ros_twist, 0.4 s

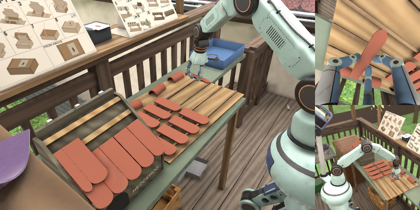R 465 -383 109, 9 -2 -100, 30 95 0, 30, tips 0 -27 147, 17 12 145, -17 12 145. Base. Camera 166 743 728, 36 -74 -57, -91 -40 -4

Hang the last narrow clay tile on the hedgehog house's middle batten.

twist: {linear: {x: 0.003, y: 0.233, z: 0.074}, angular: {x: -0.04, y: -0.17, z: 0.01}}
gripper: {position: 0.015}
thumb: {thumb_x: 0.000, thumb_y: 0.000, thumb_z: 0.000}
index: {index_x: 0.000, index_y: 0.000, index_z: 0.000}
middle: {middle_x: 0.000, middle_y: 0.000, middle_z: 0.000}
cmd_vel: {linear: {x: 0.000, y: 0.000}, angular: {z: 0.000}}
